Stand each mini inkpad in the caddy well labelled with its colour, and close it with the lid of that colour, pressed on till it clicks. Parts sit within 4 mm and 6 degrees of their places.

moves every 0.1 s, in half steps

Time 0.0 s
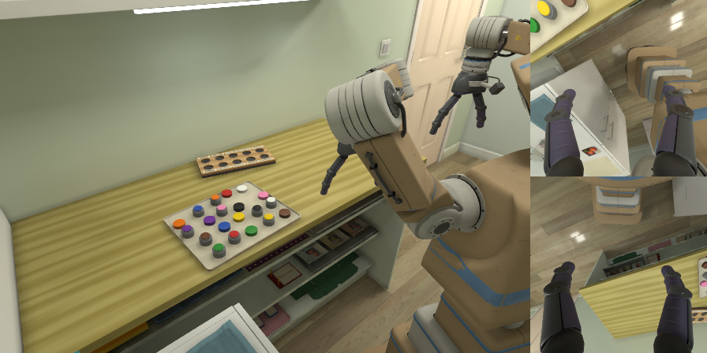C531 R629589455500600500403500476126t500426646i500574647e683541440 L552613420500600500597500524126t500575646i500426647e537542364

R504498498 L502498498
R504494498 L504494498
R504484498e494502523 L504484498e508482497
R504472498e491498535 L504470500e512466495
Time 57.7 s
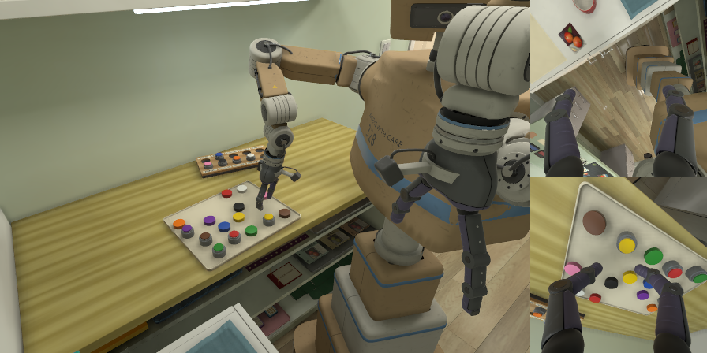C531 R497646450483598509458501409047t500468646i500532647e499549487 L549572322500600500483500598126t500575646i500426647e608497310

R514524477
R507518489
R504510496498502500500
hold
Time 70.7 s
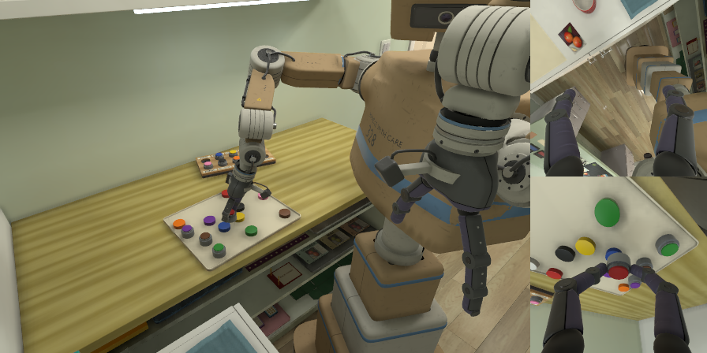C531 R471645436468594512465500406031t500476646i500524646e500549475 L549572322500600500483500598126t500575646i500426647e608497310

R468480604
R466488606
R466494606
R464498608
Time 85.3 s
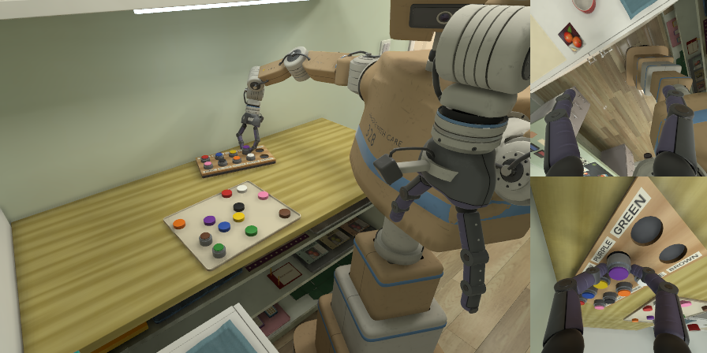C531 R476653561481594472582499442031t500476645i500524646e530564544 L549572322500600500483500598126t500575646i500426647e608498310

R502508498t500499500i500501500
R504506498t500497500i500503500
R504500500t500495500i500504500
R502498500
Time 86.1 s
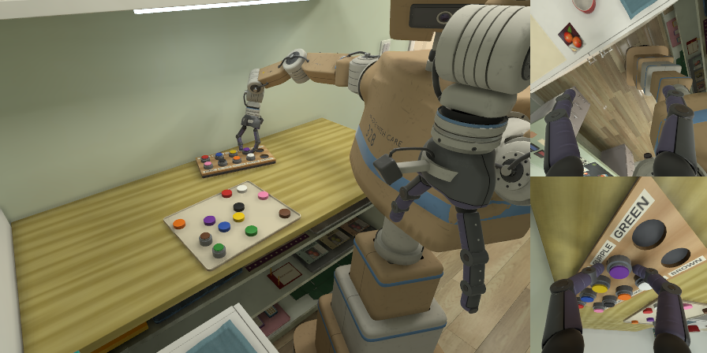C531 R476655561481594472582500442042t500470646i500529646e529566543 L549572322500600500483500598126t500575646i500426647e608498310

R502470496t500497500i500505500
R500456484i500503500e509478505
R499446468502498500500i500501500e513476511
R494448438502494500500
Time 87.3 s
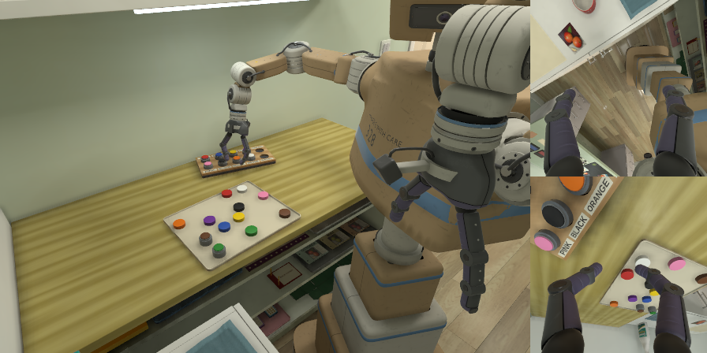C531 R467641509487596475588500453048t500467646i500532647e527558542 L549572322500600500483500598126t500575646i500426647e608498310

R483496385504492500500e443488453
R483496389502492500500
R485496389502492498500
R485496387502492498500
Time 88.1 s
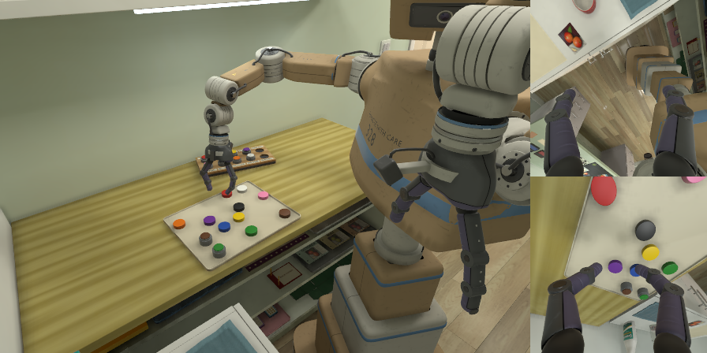C531 R458641460492597479593499464048t500467646i500532647e504557512 L549572322500600500483500598126t500575646i500426647e608497310

R483500389504492500500
R483504391504492500500
R486510393502492500500
R487520407502494500500
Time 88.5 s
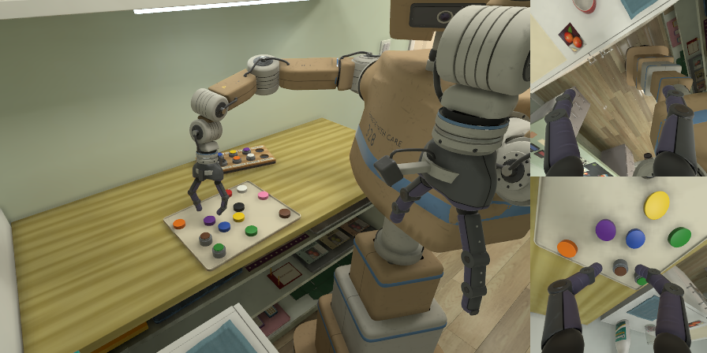C531 R455643439494598481595499469048t500467646i500532647e498558486 L549572322500600500483500598126t500575646i500426647e608497310

R489528425504494500500
R493526448504494502500
R497524470502494502500
R499518488
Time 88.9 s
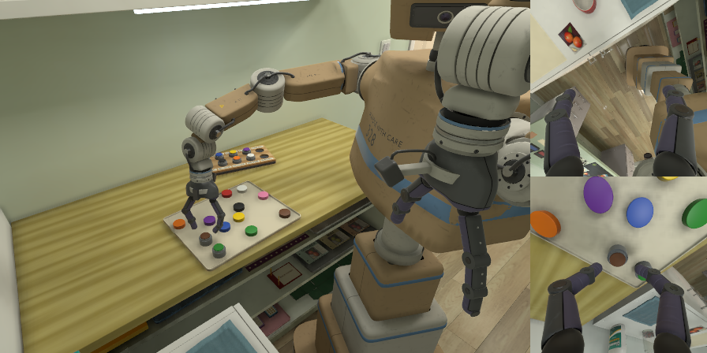C531 R453649427496599483596499473048t500467646i500532647e501563465 L549573321500600500483500598126t500575646i500426647e608497310

R500510498
hold
hold
R504498502
hold
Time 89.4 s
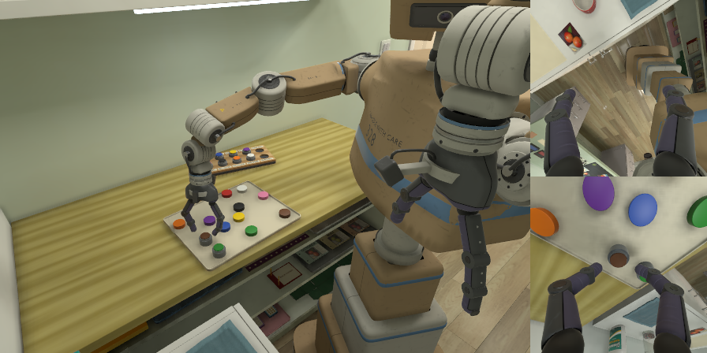C531 R452651426496599483596500473048t500467646i500532647e502565463 L549572322500600500483500598126t500575646i500426647e608497310

R504500504
R505516506e502510500
R503532508t500504500i500495500
R503532506
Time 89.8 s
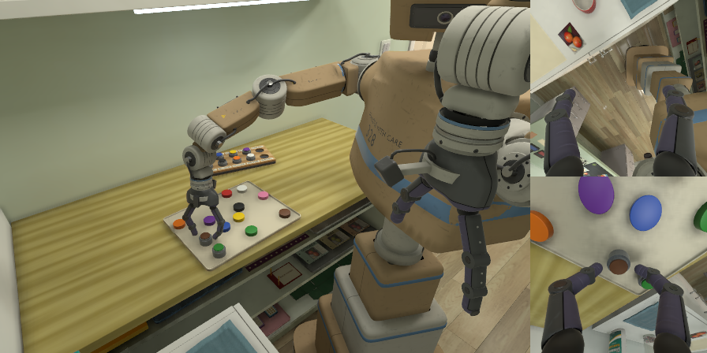C531 R452656426496599483596500473045t500469646i500531647e502567463 L549573322500600500483500598126t500575646i500426647e608497310

R502518504t500504500i500495500
R504508504t500504500i500495500
Rt500504500i500495500
Rt500504500i500495500
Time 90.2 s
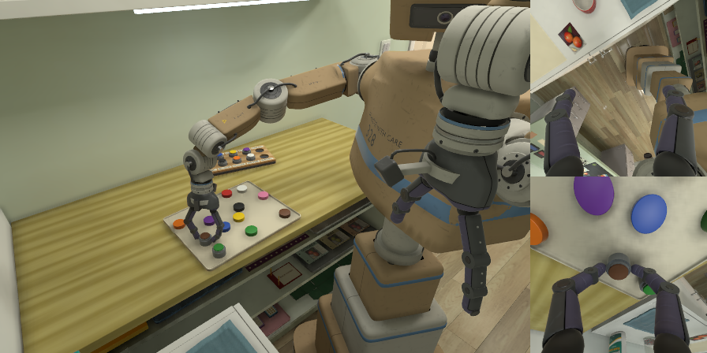C531 R452658426496599483596500473035t500473646i500525647e503569461 L549572322500600500483500598126t500575646i500426647e608497310

R504494504t500499500i500499500
R504486504t500506498i500490497
R505474506t500513496i500481493
R507456513500496500500t500518494i500475490
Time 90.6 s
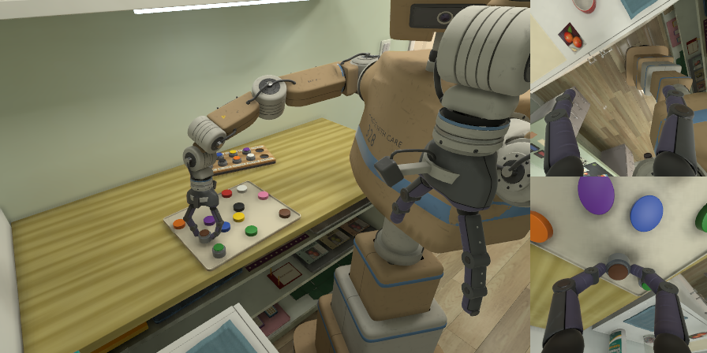C531 R452654427496599483597500474032t500475645i500523646e502567463 L549573322500600500483500598126t500575646i500426647e608497310

R510442523500492500500
R519444550500486500500t500518494i500475491
R530452578500480500500
R533464595500478500500
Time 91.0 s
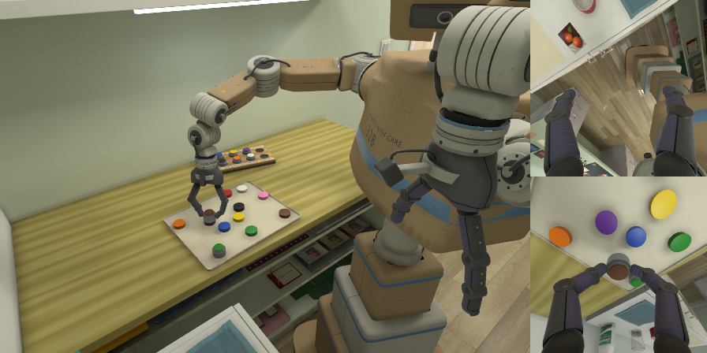C531 R455644436496599483599501483031t500475645i500523646e499558481 L549573322500600500483500598126t500575646i500426647e608497310

R536476603500476498500
R538486607500474498500
R537494609500474498500
R536498607500474498500
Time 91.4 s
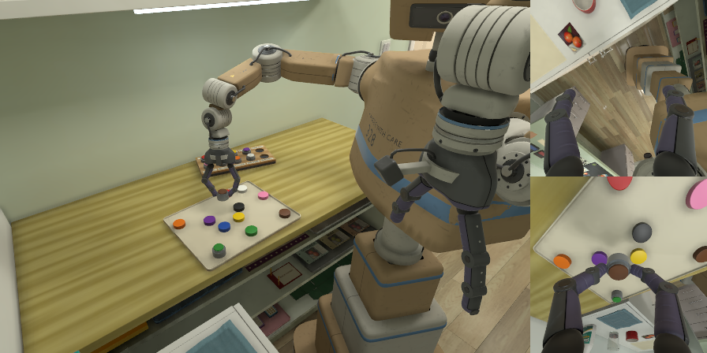C531 R464641461500598483600501504031t500476645i500523646e502554504 L549572322500600500483500598126t500575646i500426647e608498310

R536498605500474498500
R536498605500474498500e533490573
R536498603500476498500e537488567
R536498601502476500500
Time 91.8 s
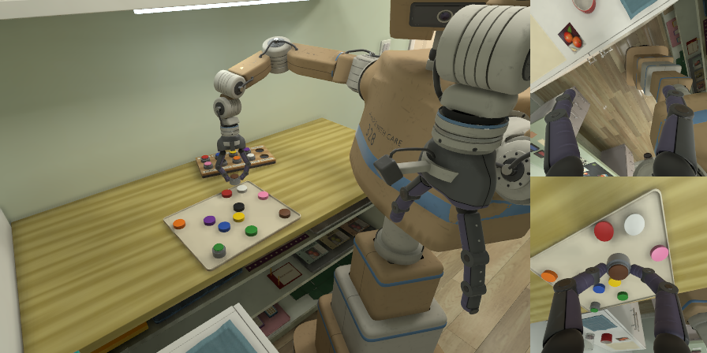C531 R471641484504598483597500523031t500476645i500523646e510552522 L549573322500600500483500598126t500575646i500426647e608497309

R536498603502474500500
R534496601500474500500
R536498603500476498500
R536498601502476500500
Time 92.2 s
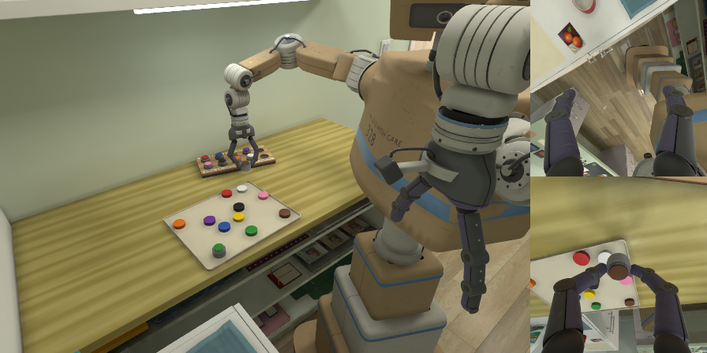C531 R479641506507598483591500541031t500476645i500523646e520551535 L549572322500600500483500598126t500575646i500426647e608497310

R534498601502474500500
R536498601502474500500
R536498603502474500500
R534502599502476500500
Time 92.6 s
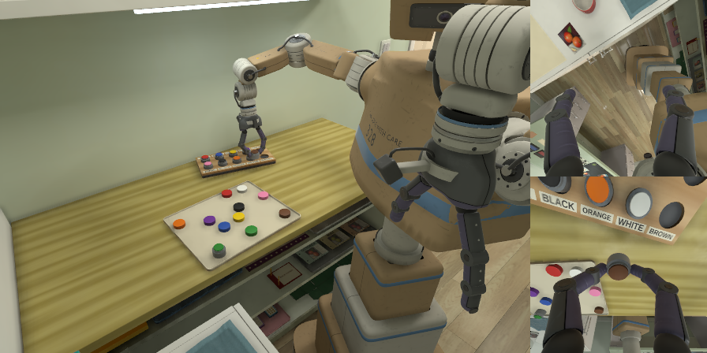C531 R486642526509598485583501556031t500476645i500523646e529552543 L549572322500600500483500598126t500575646i500426647e608497310

R534506599502474500500e519500514
R531512591502474500500e511506509
R528518580502474500500e502514502
R522526558502474500500
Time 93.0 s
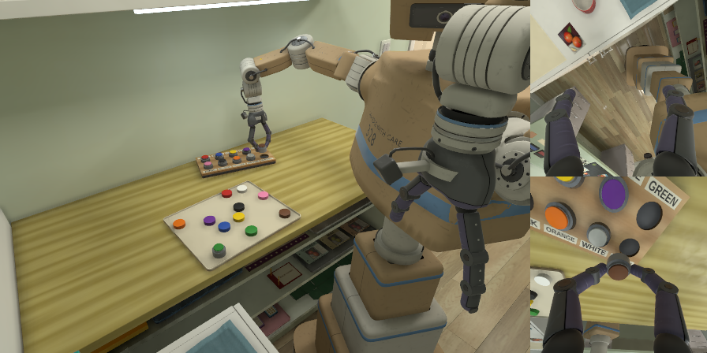C531 R492645546512598487571500570031t500476645i500523646e532554545 L549572322500600500483500598126t500575646i500426647e608497310

R516528539502474500500
R510526519502480500500
R505522506500486502500
R502514500500490502500
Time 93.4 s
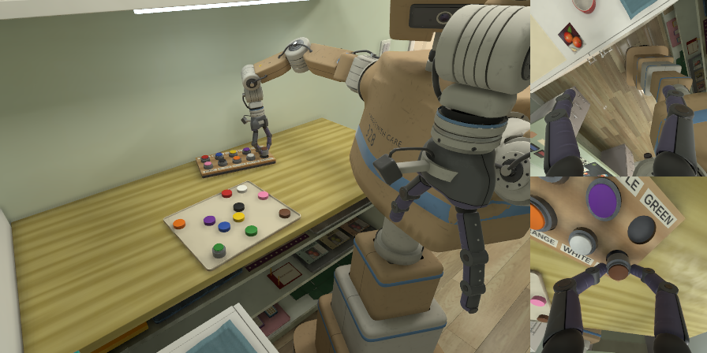C531 R494652552514598489559501581031t500476645i500523646e530557544 L549572322500600500483500598126t500575646i500426647e608498310

R502504498
R502500498
hold
hold
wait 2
